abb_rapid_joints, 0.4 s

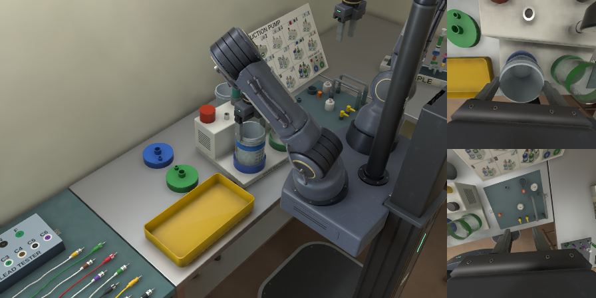R joints -3 0 -21 102 -20 73 -3, 350 -383 325, 0 0 -100, -17 -98 0, 46. L joints 6 32 33 121 -47 52 55, 360 102 169, -1 0 -100, -10 -99 0, 92. Torso joints 580. Base. Camera -383 999 1121, 52 -54 -66, -72 -70 0
T_ROB_R: MoveAbsJ [-3.1,-0.2,-21.1,102.3,-19.9,72.6,-2.8], vmax, fine, tool0;
T_ROB_R: g_MoveTo 46.3;
T_ROB_L: MoveAbsJ [5.8,32.4,32.9,120.7,-47.0,51.8,54.9], vmax, fine, tool0;
T_ROB_L: g_MoveTo 91.8;
Set_torso [579.9];
Set_base [0.0,0.0,0.0];

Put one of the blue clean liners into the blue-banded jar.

T_ROB_L: MoveAbsJ [5.9,32.4,32.8,120.7,-47.0,51.8,54.9], vmax, fine, tool0;
T_ROB_L: g_MoveTo 102.9;
